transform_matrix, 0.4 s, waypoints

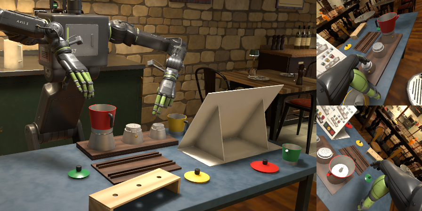R 476 -215 241, 0 0 -100, 96 27 0, 96, tips 15 -20 119, 21 113 120, 4 114 121, -13 114 118, -28 110 99. L 434 184 115, -17 -19 -97, -77 64 1, 96, tips 15 11 123, 24 -105 125, 6 -106 126, -10 -40 66, -21 -39 60. Base. Camera 1705 -847 567, -75 61 -26, 62 78 6
right matrix: -0.268 0.963 -0.001 0.476 0.963 0.268 -0.003 -0.215 -0.003 -0.002 -1.000 0.241; gripper: 0.096; thumb: 0.015 -0.020 0.119; index: 0.021 0.113 0.120; middle: 0.004 0.114 0.121; ring: -0.013 0.114 0.118; little: -0.028 0.110 0.099
left matrix: -0.619 -0.766 -0.171 0.434 -0.743 0.642 -0.189 0.184 0.255 0.010 -0.967 0.115; gripper: 0.096; thumb: 0.015 0.011 0.123; index: 0.024 -0.105 0.125; middle: 0.006 -0.106 0.126; ring: -0.010 -0.040 0.066; little: -0.021 -0.039 0.060
base: 0.000 0.000 0.000

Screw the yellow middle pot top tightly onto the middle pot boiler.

right matrix: -0.692 0.722 0.003 0.474 0.722 0.692 -0.003 -0.244 -0.005 0.000 -1.000 0.250; little: -0.028 0.111 0.098
left matrix: -0.936 -0.346 -0.069 0.449 -0.346 0.938 -0.021 0.259 0.072 0.005 -0.997 0.114; index: 0.024 -0.106 0.125
base: 0.000 -0.001 0.000
